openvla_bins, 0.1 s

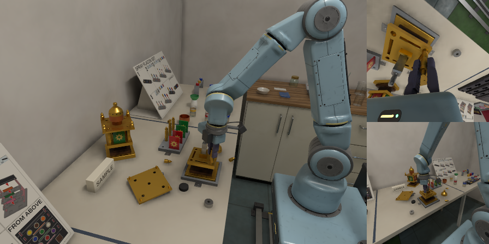R 102 106 824, -3 88 47, 49 42 -76, 13. Base. Camera 590, 3 -89 -46

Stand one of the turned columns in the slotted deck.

128 128 128 128 128 128 80 128 128 128
